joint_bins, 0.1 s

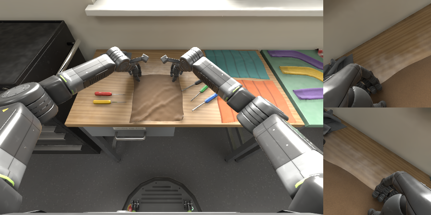R joints 62 14 -58 62 37 -58 41, 663 -62 796, -1 17 -99, 100 6 0, 22, tips 15 28 124, 21 65 125, 4 65 125, -12 65 122, -28 68 109. L joints 73 25 -80 66 50 -50 53, 663 122 797, 0 -17 -99, -100 -1 0, 22, tips 15 -28 124, 21 -65 125, 4 -65 125, -12 -65 121, -28 -68 109. Torso joints 260. Base. Head 0 52. Camera 100 0 1338, 56 0 -83, 0 -100 0

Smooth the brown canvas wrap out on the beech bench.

128 128 128 128 128 128 128 64 128 128 128 128 128 128 128 128 128 128 128 128 128 128 128 128 128 128 128 128 128 128 63 128 128 128 128 128 128 128 128 128 128 128 128 128 128 128 128 128 128 128 128 128
